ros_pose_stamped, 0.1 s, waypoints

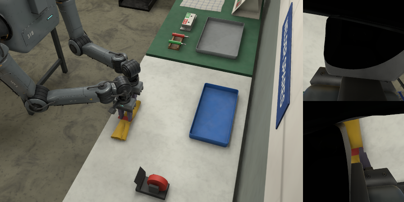R 441 -15 885, 1 0 -100, 100 0 1, 32. L 434 93 891, 0 0 -100, -100 0 0, 2. Base. Camera 877 -824 1976, -24 64 -73, 94 35 -1
right_pose: {position: {x: 0.4410, y: -0.0155, z: 0.8851}, orientation: {x: 0.708, y: 0.706, z: 0.003, w: 0.001}}
right_gripper: {position: 0.0324}
left_pose: {position: {x: 0.4339, y: 0.0934, z: 0.8913}, orientation: {x: 0.706, y: -0.708, z: -0.002, w: 0.000}}
left_gripper: {position: 0.0016}
base: {forward: 0.0000, left: 0.0000, turn_left: 0.000}

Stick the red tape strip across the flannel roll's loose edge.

right_pose: {position: {x: 0.4386, y: -0.0159, z: 0.8818}, orientation: {x: 0.709, y: 0.706, z: 0.001, w: 0.001}}
right_gripper: {position: 0.0604}
left_pose: {position: {x: 0.4330, y: 0.0939, z: 0.8918}, orientation: {x: 0.706, y: -0.708, z: -0.002, w: 0.000}}
left_gripper: {position: 0.0000}
base: {forward: 0.0000, left: -0.0001, turn_left: 0.000}
